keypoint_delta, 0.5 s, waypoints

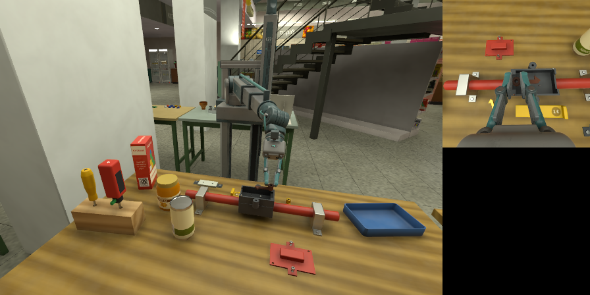R 158 352 567, -16 70 -70, -97 0 23, 15. Base. Camera 485, 0 39 92, 100 0 0

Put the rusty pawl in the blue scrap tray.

R685499482511501502539501489 B500500500
